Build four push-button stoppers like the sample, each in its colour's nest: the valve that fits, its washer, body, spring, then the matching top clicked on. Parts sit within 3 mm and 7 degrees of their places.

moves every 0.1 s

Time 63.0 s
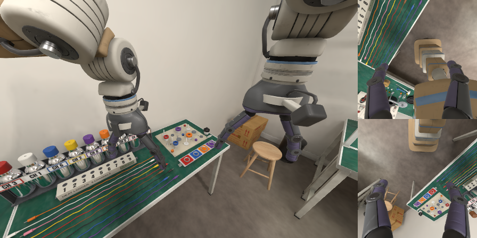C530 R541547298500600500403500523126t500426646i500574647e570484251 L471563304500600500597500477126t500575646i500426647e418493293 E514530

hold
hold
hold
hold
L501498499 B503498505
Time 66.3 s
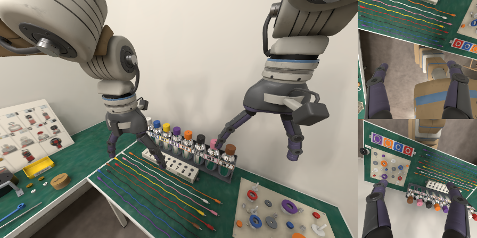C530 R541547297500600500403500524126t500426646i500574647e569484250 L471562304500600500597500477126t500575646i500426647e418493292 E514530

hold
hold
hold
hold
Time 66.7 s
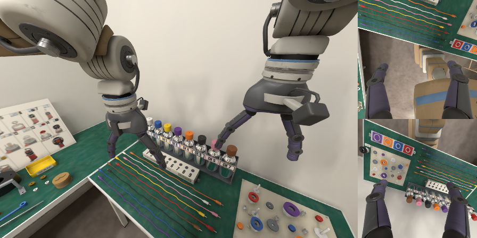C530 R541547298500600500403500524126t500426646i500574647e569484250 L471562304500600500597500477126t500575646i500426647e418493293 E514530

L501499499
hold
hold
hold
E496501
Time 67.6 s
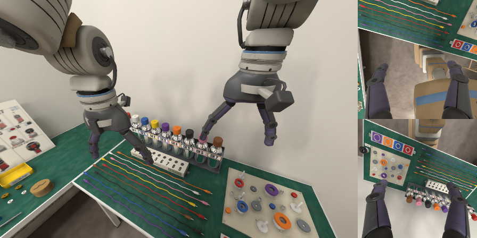C533 R529546304500600500400500508126t500426646i500574647e564483262 L459561299500600500600500493126t500575646i500426647e409491279 E504533

E363546
E354548
E359547
E376541
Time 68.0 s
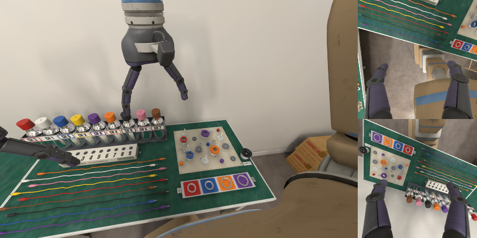C545 R481541309500600500413500451126t500426646i500574647e534478294 L425557266500600500587500549126t500575646i500426647e395487221 E470544

E405531
E440520
hold
hold
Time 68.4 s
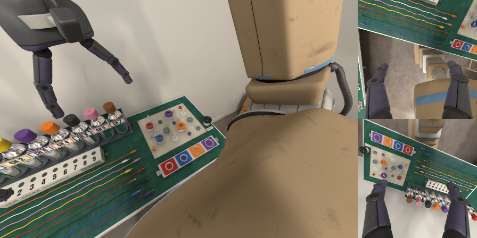C551 R456539300500600500434500425126t500426646i500574647e511476303 L417554242500600500566500575126t500575646i500426647e403485189 E451550

hold
hold
hold
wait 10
R503507506500498500500t500504500i500496500
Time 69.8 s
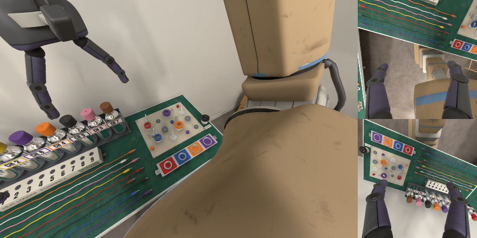C551 R455539299500600500435500424126t500426646i500574647e510476303 L417554241500600500565500576126t500575646i500426647e403485188 E451551

R503516513500494500500t500512500i500488500e505503517
R504524518500488500500t500512500e508503520
R505529519500483500500t500510499i500490499e507506522
R505532518500481501500t500507500i500489500e503510524
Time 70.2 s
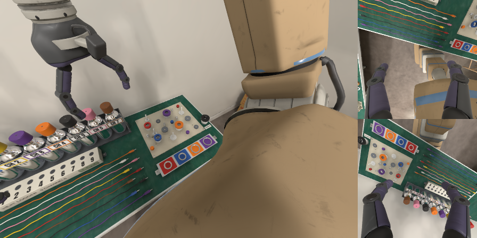C551 R456549306501600500447501415105t500439646i500561647e513477311 L417554241500600500565500576126t500575646i500426647e403485188 E451551

R504533518500480501500t500505500i500489500
R504533518500480501500t500505500i500488500
R504532518500480500500t500506500i500489498
R504532517500480500500t500507500i500488493
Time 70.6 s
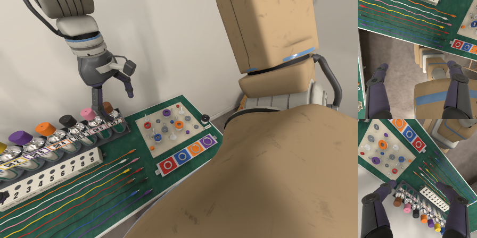C551 R457561313500600500471500404087t500445646i500549647e513483320 L417554241500600500565500576126t500575646i500426647e403485188 E451551

R503533517500480501500t500508500i500487488
R503533517500481501500t500508498i500488486
R504533518500480500500t500508495i500489490
R504533518501480500500t500508492i500490495
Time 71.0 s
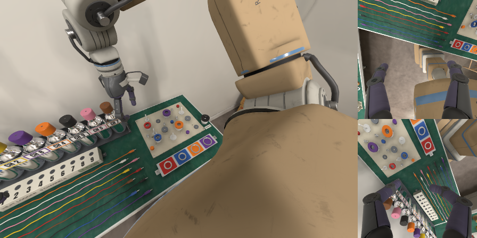C551 R458576320500600499500499400060t500455645i500532633e511489327 L417554240500600500565500576126t500575646i500426647e403485188 E451551

R504531517501481501500t500509489i500491499e495519516
R504531517500481501500t500511489i500495500e495525520
R504532517500480501500t500510492i500495500e495526518
R503533518500480501500t500507496i500495500e495528517
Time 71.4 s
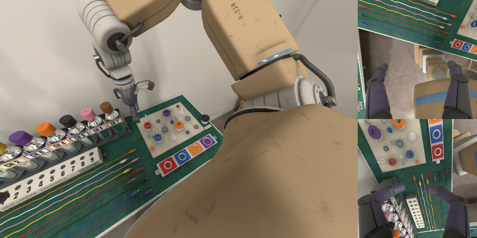C551 R459592329500600499532499405036t500470631i500522631e510498335 L417554240500600500565500576126t500575646i500426647e403485188 E451551

R503533518501480500500t500505499e495531517
R504533518501480500500t500505500e495530515
R503532517501480501500t500508500e497529513
R503532517501480501500t500507498i500492496e497531512
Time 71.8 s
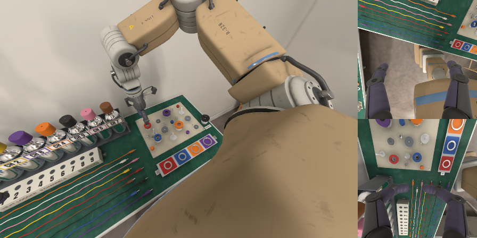C551 R460607337500600500558500419025t500477630i500518631e509510341 L417554240500600500565500576126t500575646i500426647e403485188 E451551

R504533516500480500500t500503500i500499500e498531511
R504533517500480500500t500504498i500491496e498530509
R503533517501480501500t500501501i500504502e498530507
R503532517501480501500t500500501e498527505
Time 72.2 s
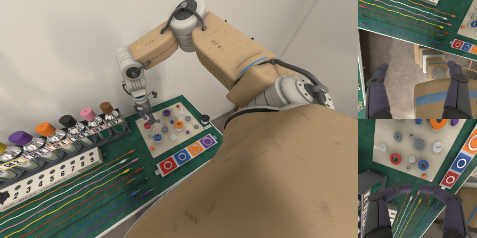C551 R461621344500600500579500439013t500482629i500512628e508523345 L417554240500600500565500576126t500575646i500426647e403485188 E451551

R503533517501479500500e497529504
R503533516500480500500e495529501
R503533515500480501500e496528501
R503532513501480501500e496528499
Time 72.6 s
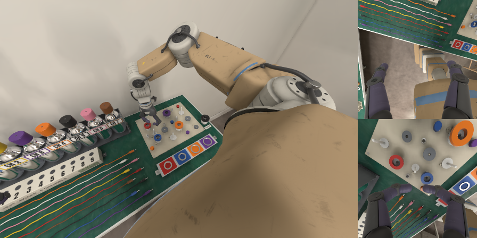C551 R462636351500600499594499465020t500481630i500518631e507535346 L417554240500600500565500576126t500575646i500426647e403485188 E451551

R502527510501481501500e496527498
R502519505501487500500
R501510502500493500500
R500503500
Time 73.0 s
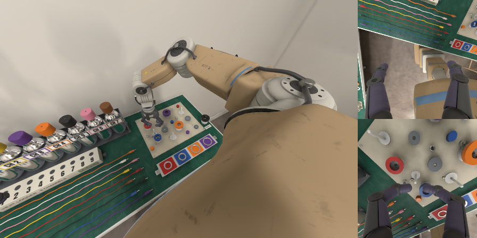C551 R463645354501600500599499483020t500481630i500518631e506543345 L417554240500600500565500576126t500575646i500426647e403485188 E451551

R500501499
hold
hold
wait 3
R502497498
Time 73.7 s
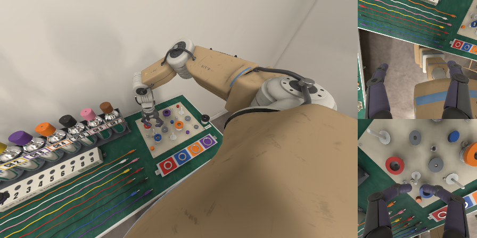C551 R462646355500600499599500484020t500481630i500518631e506543345 L417554240500600500565500576126t500575646i500426647e403485188 E451551

hold
hold
hold
R500502497
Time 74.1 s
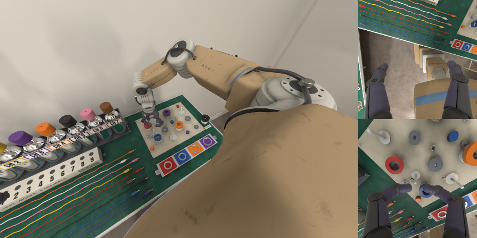C551 R463646354500600499599500484020t500481630i500518631e506543345 L417554240500600500565500576126t500575646i500426647e403485188 E451551

R499507496
R499509496501500501500
R499507496
R500503497
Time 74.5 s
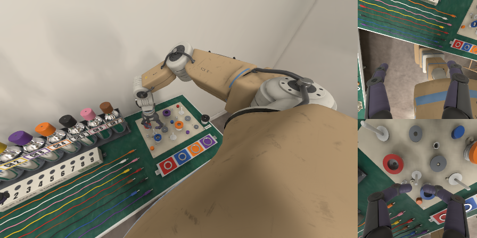C551 R462649353500600500599500484020t500481630i500518631e505545344 L417554240500600500565500576126t500575646i500426647e403485188 E451551

R500500499500500500500
hold
hold
R501508498t500506500i500495500
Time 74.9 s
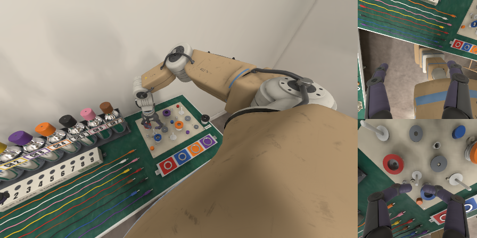C551 R462650353500600500599500484020t500481630i500518631e505546344 L417554240500600500565500576126t500575646i500426647e403485188 E451551

R501517498
R501516499t500505500i500495500
R501508500t500503500i500495500
R501502499t500503500i500495500
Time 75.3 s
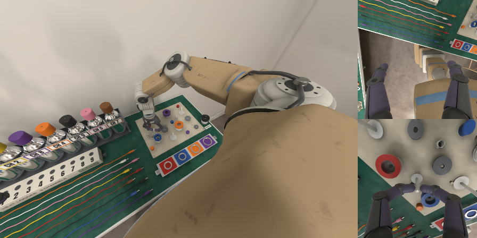C551 R462656353500600500599500484007t500488630i500512631e503550342 L417554240500600500565500576126t500575646i500426647e403485188 E451551

Rt500503500i500495500
Rt500499500i500499500
Rt500501498i500496497
Rt500504497i500493495
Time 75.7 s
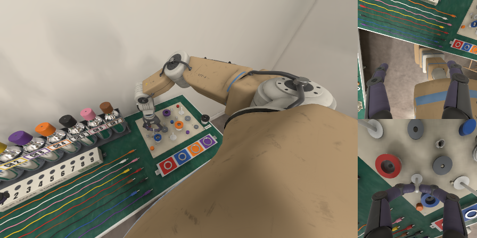C551 R462656353500600500599500484005t500488630i500510630e503550342 L417554240500600500565500576126t500575646i500426647e403485188 E451551

R501497499t500506496i500491494
R501493499
R501487499t500506497i500491496
R501476499
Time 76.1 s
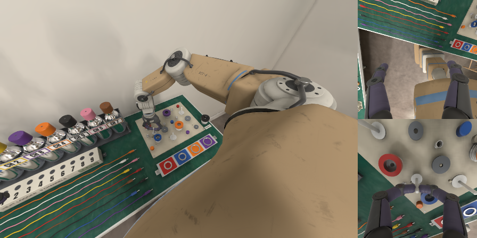C551 R462654353500600500599500484003t500489629i500509630e504549343 L417554240500600500565500576126t500575646i500426647e403485188 E451551

R502468497
R506463488t500505497
R511466477
R517477467
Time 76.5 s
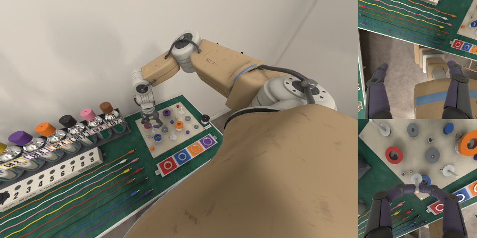C551 R464639347499600501599501484003t500489629i500509630e509539347 L417554240500600500565500576126t500575646i500426647e403485188 E451551

R521489459
R522497455
R522499455
R522499455e495501498
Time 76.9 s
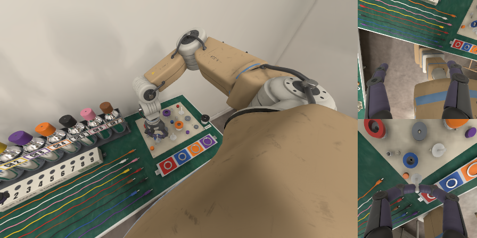C551 R473638328499600501599501484003t500489629i500509630e513538349 L417554240500600500565500576126t500575646i500426647e403485188 E451551

R522499455
R522499454
R521500455
R520509459
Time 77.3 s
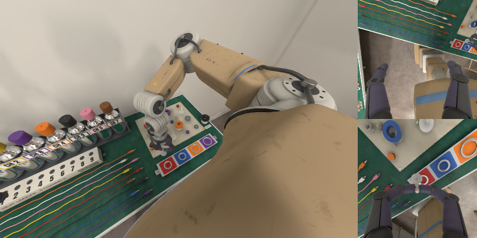C551 R482638310499600501599501484003t500489629i500509630e508539347 L417554240500600500565500576126t500575646i500426647e403484188 E451551

R517518465
R511525479
R505527492
R501522498
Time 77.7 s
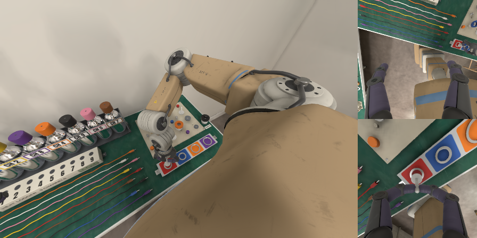C551 R486649302500600500599500484003t500489629i500509630e504549343 L417554241500600500565500576126t500575646i500426647e404484188 E451551

R501513499
R501504499
hold
hold
R501503500
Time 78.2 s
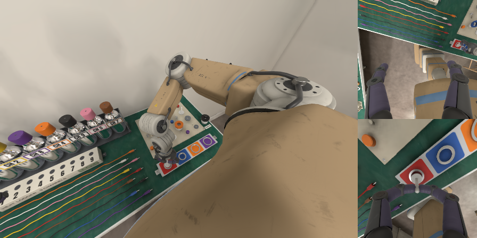C551 R486651302500600500599500484003t500489629i500509630e504552343 L417554240500600500565500576126t500575646i500426647e403484188 E451551

R502507500
R502507499
R501505499
hold
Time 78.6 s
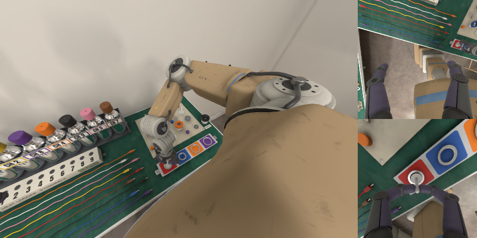C551 R486654302500600500599500484003t500489629i500509630e505554342 L417554240500600500565500576126t500575646i500426647e403484188 E451551

hold
hold
R501499499t500503499i500495498
R501500499t500501500i500499500
R501499499t500498500i500502500
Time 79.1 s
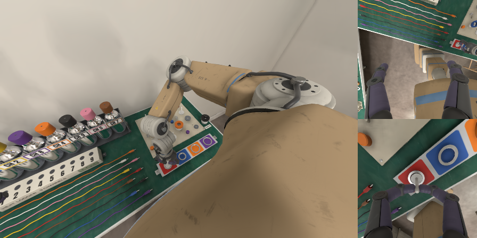C551 R486654302500600500599500484003t500489630i500509630e505554342 L417554240500600500565500576126t500575646i500426647e403484188 E451551

R501497500t500496500i500504500
R500488501501499500500t500492500i500509499
R497479505502497500500t500492500i500508500
R490480519505493501500t500496500i500505500e498477504
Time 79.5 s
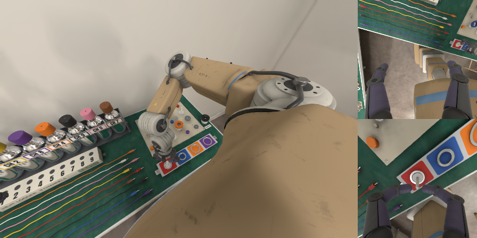C551 R485649304499600502599501488020t500481630i500517630e504551343 L417554240500600500565500576126t500575646i500426647e403484188 E451551

R482487534507490502500e501479504
R477493544508489502500t500501500
R475497548508489501500
R475499549508490501500
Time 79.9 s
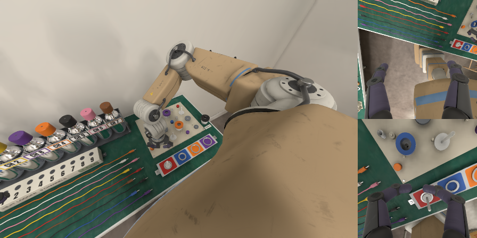C551 R475647323497599513600503504020t500481630i500518630e505544345 L417554240500600500565500576126t500575646i500426647e403485188 E451551

R474499551508489502500
R474499549508489502500
R473498550509489502500e502502501
R474498549509489503500
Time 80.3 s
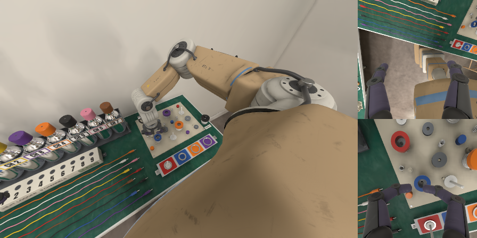C551 R463647345492597523598504520020t500481630i500518630e506543346 L417554240500600500565500576126t500575646i500426647e403485188 E451551

R475499549509489503500
R475499548508489502500e499509498
R474499549508489502500
R475499547509489502500
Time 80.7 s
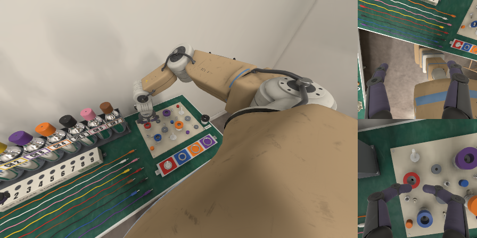C551 R454648364486594531594503534020t500481630i500518630e506546345 L417554240500600500565500576126t500575646i500426647e403485188 E451551

R476499544509488503500e493515493
R480500537509488503500e497521495
R486502528508490502500
R492504516506493502500
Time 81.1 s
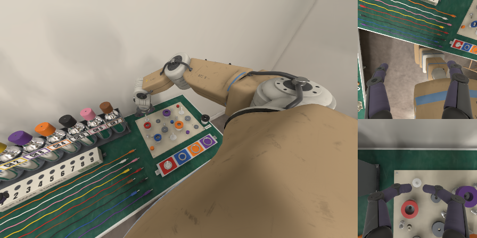C551 R444648382477589539587500550020t500481630i500518630e504552342 L417554240500600500565500576126t500575646i500426647e403485187 E451551

R497504506
R500504500501499501500
hold
hold
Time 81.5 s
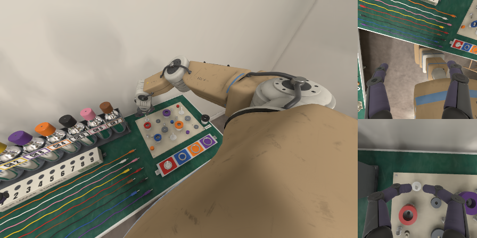C551 R444650383476588540586500551020t500481630i500518630e503554341 L417554240500600500565500576126t500575646i500426647e403485188 E451551

hold
R501509498t500505500i500495500
R500517498
R500516498
